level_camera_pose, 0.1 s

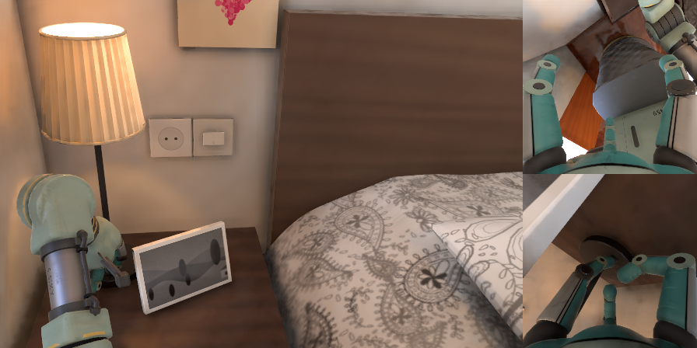R -240 529 642, 6 86 51, -95 21 -24, 10, tips 0 0 147, 17 10 108, -17 10 108. L -351 200 283, 0 100 0, 98 0 17, 142, tips 0 82 147, 71 -41 147, -71 -41 147. Camera 563, 2 46 89, 100 -5 0
R440632411506586551405521476010t500500500i500500500m500500500 L412550321500600500598500517142t500500500i500500500m500500500

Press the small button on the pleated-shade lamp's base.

R440629410506586551405520476010t500499500
